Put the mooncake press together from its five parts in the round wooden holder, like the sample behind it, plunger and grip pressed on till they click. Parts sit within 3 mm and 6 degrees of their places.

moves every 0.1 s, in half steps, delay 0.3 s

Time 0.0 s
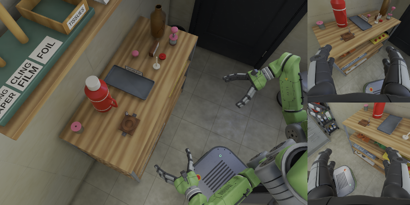C565 R594722368423559475474506596126t518426647i518574647m482574647r482426647e660719316 L521728286463551578589495546126t518574647i518426647m482426647r482574647e607710279

hold
B502499505
B507498517
R500500500 L500500500 B515495532
B522493547
B527492559
B530492566
B532491569
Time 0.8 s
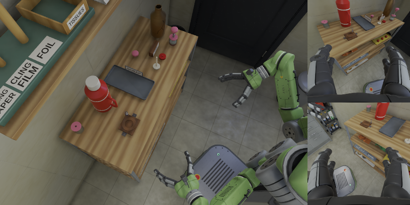C565 R587721368424559471467505594126t518426647i518574647m482574647r482426647e657719321 L519727282457550575586495551126t518574647i518426647m482426647r482574647e606710281

B531491567
B528492563
B524494554
B518495541
B511496525
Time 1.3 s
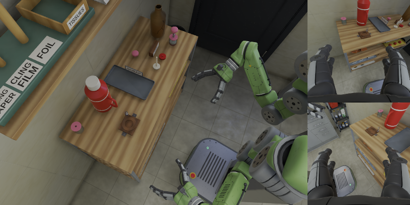C565 R557722370434559452445506583126t518426647i518574647m482574647r482426647e639719340 L513728270440551562570495571126t518574647i518426647m482426647r482574647e598710289

B504498510
hold
hold
hold
hold
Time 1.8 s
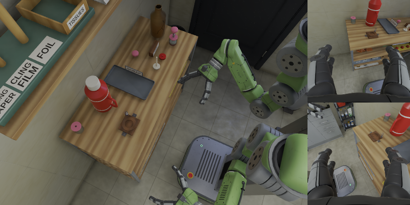C565 R545722368440559446436506577126t518426647i518574647m482574647r482426647e627719348 L512728263434551555562495578126t518574647i518426647m482426647r482574647e593710293

hold
R485498508500502500500t500503500i500497500m500497500r500503500 L486492497500502500500t500497500i500504500m500504500r500496500
R473496513500504500500t500509500i500491500m500491500r500509500 L475482492500504500500t500491500i500509500m500509500r500491500
R462494518500506500500t500512500i500488500m500488500r500512500 L462474486498506498500t500488500i500512500m500512500r500488500
R452490525500508502500t500510500i500489500m500489500r500511500 L452470483498508498500t500490500i500511500m500511500r500489500
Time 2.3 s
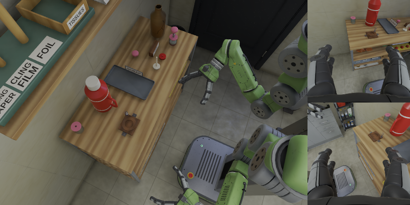C565 R544722368439559446437506577126t518427647i518573647m482573647r482427647e627719349 L511727263434551556563495578126t518573647i518427647m482427647r482573647e593710291

R439488536502510502500t500507500i500489500m500489500r500511500 L438466484498506498500t500493500i500511500m500511500r500489500
R432486547502514502500t500506500i500489500m500489500r500511500 L426464485498506498500t500494500i500511500m500511500r500489500
R432482559500520502500t500505500i500489500m500489500r500511500 L413464491496504498500t500495500i500511500m500511500r500489500
R435478569500524502500t500506500i500489500m500489500r500511500 L403468496496500500500t500494500i500511500m500511500r500489500
R448474580502528502500t500507500i500489500m500489500r500511500 L400476506496494500500t500493500i500511500m500511500r500489500
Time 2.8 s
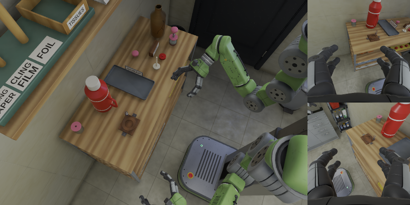C565 R532720375436559451442505581100t518441647i518557647m482557647r482443647e620719357 L499720260439553559567495574100t518559647i518443647m482443647r482557647e588713278

R465470588502532502500t500508500i500490500m500490500r500511500 L401486514496488498500t500492500i500511500m500511500r500489500
R487468594502534502500t500509500i500496500m500496500r500504500 L404498526496482498500t500491500i500512500m500512500r500488500
R506468598504534502500t500509500i500496500m500496500r500504500 L407508536496476500500t500491500i500512500m500512500r500488500
R520470598502536502500t500509500 L417510551494472501500t500491500i500512500m500512500r500488500
R528474598502536502500t500500499i500493499m500493499r500507499 L428508568494470499500t500491500i500512500m500512500r500488500
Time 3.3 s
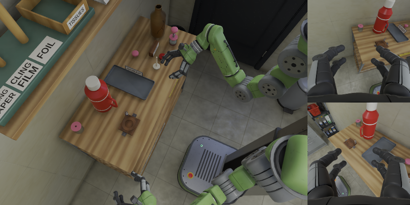C565 R517713397426558467463504593073t518452647i518541647m482541647r482459647e609718369 L471714261438556555564496576073t518548647i518460647m482460647r482540647e571713263

R528480598502536502500t500501500i500499500m500499500r500501500 L450500583496468498500t500488500i500512500m500512500r500488500
R524486598502536502500t500503499i500497499m500497499r500503499 L471492593496468498500t500488500i500506500m500506500r500494500
R520494598502536502500t500504500i500502500m500502500r500498500e499496510 L495486589496472498500t500487500i500505500m500505500r500495500e502506522
R518500595504534500500t500502500e494500523 L510482579498478498500t500498499i500504499m500504499r500496499e503506512
R513506585504530500500 L516484563498484498500t500496498i500510497m500510497r500490497
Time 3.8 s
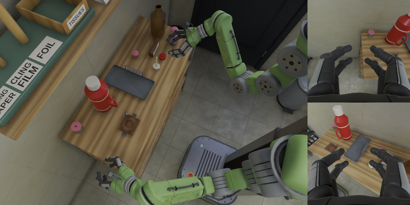C565 R521707424419558494494502600061t518459647i518536647m482536647r482464647e607716375 L451716279428560535543498590039t518533647i518477647m482477647r482523647e565713265

R508508576502528500500 L517486551498488498500t500495500i500501500m500501500r500499500
R506510562502524500500 L514488537500492500500t500496499i500503499m500503499r500497499
R505510548502520500500 L510492523500494500500t500493499i500507498m500507498r500493498
R503510534502514500500 L505496512t500498501i500497501m500497501r500503501
R500508522502510500500 Lt500499501
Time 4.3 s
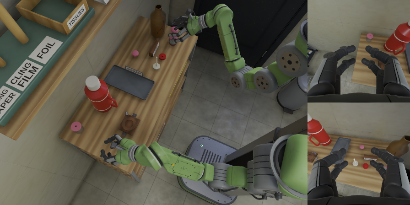C565 R524708449420558517522501598060t518462647i518538647m482538647r482463647e606715382 L453712297424562521526500596022t518522646i518484646m482484646r482516646e565713270

R499502512
hold
R500498498
hold
hold
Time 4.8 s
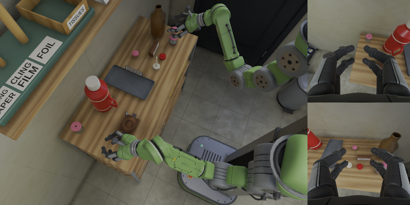C565 R524710457422558526531500595060t518462647i518538647m482538647r482463647e605714383 L454712299424562519525500597022t518519646i518481647m482481647r482519647e565713271

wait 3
R504498496 L504498496
hold
hold
R502496498
hold
R502498498
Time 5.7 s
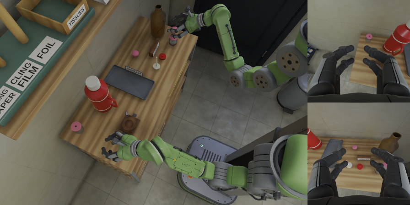C565 R524710456422558526531500595060t518462647i518538647m482538647r482463647e605715383 L454712299424562519525500597022t518519646i518481647m482481647r482519647e566713271

R502504498 L502504498
R502514498e500514500 L502514498e498514500
R502524498e500528500 L502526498e496528500
R502534498e500538502 L502534498e496540500
R500542498e498548502 L502542498e496546500
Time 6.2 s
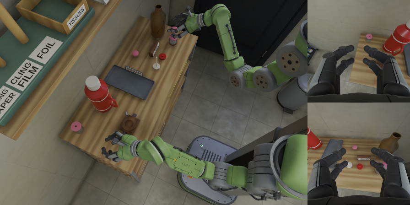C565 R524710456422558526531500595060t518462647i518538647m482538647r482463647e605715383 L454712299424562519525500597022t518519646i518481647m482481647r482519647e566713271

R502552498e500552500 L502552498e500550500
R502558500e504550496 L502558500e504550500
R502552500e502546498 L502552500e502546500
R502544498e500546500 L502546498e498544500
R502542498e500546500 L502544498e498544500
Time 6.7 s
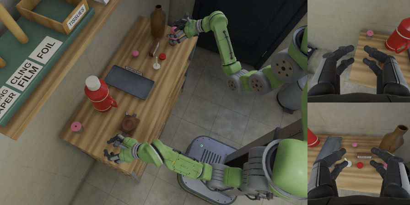C565 R524721456422558526531500595060t518462647i518538647m482538647r482463647e605725383 L454723299424562519525500597022t518519646i518481647m482481647r482519647e566724271

R502542498e500544500 L502542498e496544500
R502540498e500542500 L502542498e498542500
R502540498e500542500 L502542498e498542500
R502540498e500542500 L502542498e498542500
R502540500e500542500 L502540498e498542500
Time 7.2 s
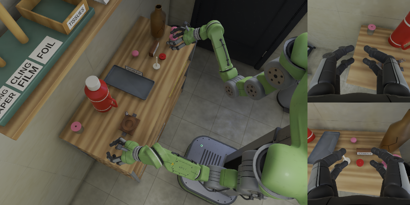C565 R525735456422558526531500595060t518462647i518538647m482538647r482463647e606738382 L454736299424562519525500597022t518519646i518481647m482481647r482519647e566737270

R500540500e498542502 L500538498e496540500
R500542498e498544502 L500540498e498542500
R502540498e500544500 L502542500e498544500
R502540498e500542500 L502542500e498544500
R502538498e500542500 L502540498e498542500
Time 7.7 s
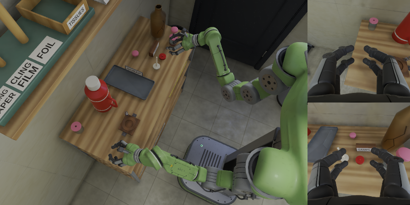C565 R525746456422558526531500595060t518462647i518538647m482538647r482463647e606749382 L454748299424562519525500597022t518519646i518481647m482481647r482519647e566748270

R502538498e498542502 L502538498e498540500
R502532500e498542504 L502534498e494540501
R502524500e497536506 L502526500e492536503
R500512498e498520504 L502514498e494520501
R500504498
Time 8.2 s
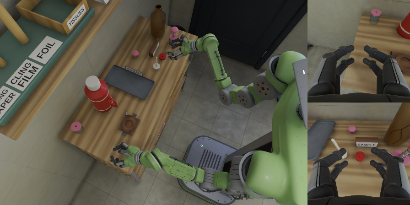C565 R525758456422558526531500595060t518462647i518538647m482538647r482463647e606761382 L454759299424562519525500597022t518519646i518481647m482481647r482519647e566760270

hold
L502500500
hold
hold
hold
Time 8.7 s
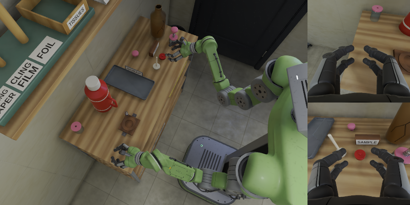C565 R524761456422558526531500595060t518462647i518538647m482538647r482463647e605766383 L454763299424562519525500597022t518519646i518481647m482481647r482519647e566765271

hold
hold
R496506502
R489516507
R481524510500500502500
R475528513
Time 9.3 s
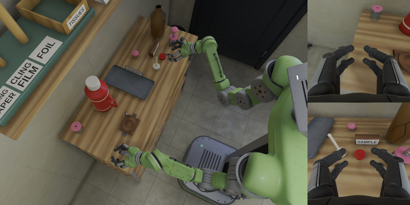C565 R524762456422558526531500595060t518462647i518538647m482538647r482463647e605766383 L454763299424562519525500597022t518519646i518481647m482481647r482519647e566765271

R469530511
R467530511
R469526509
R475520507
R480514504
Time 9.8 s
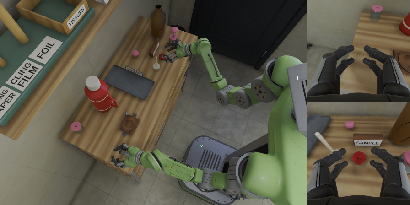C565 R517769459422557525531501595060t518462647i518538647m482538647r482463647e604766384 L454763299424562519525500597022t518519646i518481647m482481647r482519647e566765271

R488510503
hold
R500500500
hold
hold
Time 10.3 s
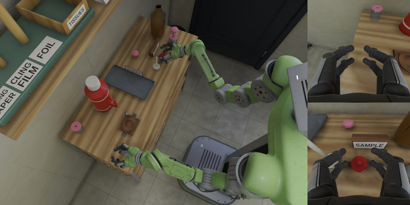C565 R511774461422557526531500595060t518462647i518538647m482538647r482463647e601765385 L454763299424562519525500597022t518519646i518481647m482481647r482519647e566765271

hold
Rm500496501r500504501
hold
Rm500495500r500505500
Rm500495500r500505500
Rm500495500r500505500
Rm500495500r500505500
Rm500495500r500505500
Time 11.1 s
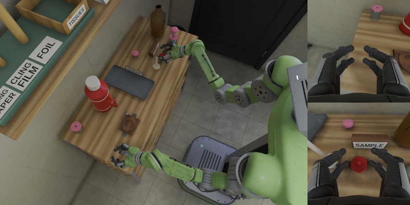C565 R511774462422557526531500595060t518462647i518538647m482534647r482466647e601765385 L454763299424562519525500597022t518519646i518481647m482481647r482519647e566765271

Rm500495500r500505500
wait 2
R502484498m500495499r500505499
R505470493500498500500
R522472482500494500500
R537482466500488500500
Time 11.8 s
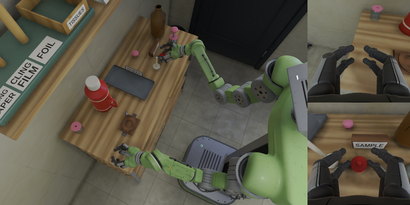C565 R511774462422557526531500595060t518462647i518538647m482530648r482471648e601765385 L454763299424562519525500597022t518519646i518481647m482481647r482519647e566765271

R539490444500484500500
R531496425500482500500 L502498498
R511496410500484500500
R492494398500484500500
R479492394500484500500
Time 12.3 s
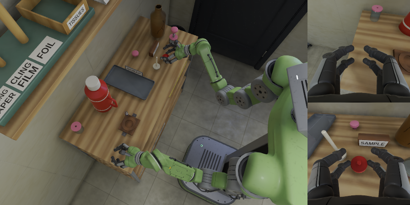C565 R517769454420557520524500597060t518462647i518538647m482530648r482471648e604766382 L454763299424562519525500597022t518519646i518481647m482481647r482519647e566765271

R473492394500484500500
R469490395498484500500
R470488399498486500500
R467488397498486502500
R466488399500486502500
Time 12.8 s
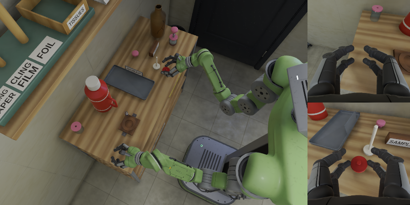C565 R515768428418557509510499599060t518462647i518538647m482530648r482471648e609769370 L454763299424562519525500597022t518519646i518481647m482481647r482519647e566765271

R464490399500486500500
R464490401500486500500
R462490401498488500500
R460490404498488500500e485502493
R456492404500488500500e477502494
